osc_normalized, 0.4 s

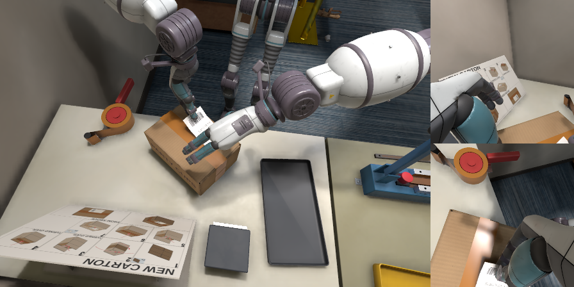R 657 -82 172, 42 51 -75, -52 -54 -66, 0, tips 21 50 152, 25 65 155, 9 56 79. L 764 2 232, 1 -49 -87, -88 41 -24, 97, tips 21 1 154, 29 -117 155, 6 -116 155. Base. Camera 1032 104 784, -44 -12 -89, -33 95 3

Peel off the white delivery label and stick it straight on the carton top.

[0.007, 0.003, -0.029, -0.095, 0.046, 0.000, 1.00, 0.000, 0.000, 0.000, 0.000, 0.000, 0.000, 0.000, 0.000, 0.000, -0.051, -0.093, -0.082, 0.000, 0.000, 0.000, -0.63, 0.000, 0.000, 0.000, 0.000, 0.000, 0.000, 0.000, 0.000, 0.000, 0.000, 0.000, 0.000]
